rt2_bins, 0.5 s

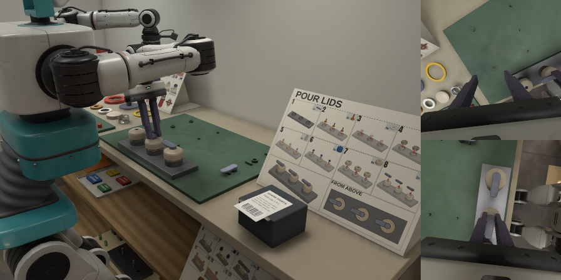R 361 9 97, 0 -24 -97, -100 1 0, 21. L 503 210 183, 1 0 -100, -34 -94 0, 70. Base. Camera -210 -927 528, 61 70 -39, 75 -66 -1

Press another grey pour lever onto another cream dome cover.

0 128 128 128 128 128 126 180 128 128 128 128 128 128 115 128 128 128
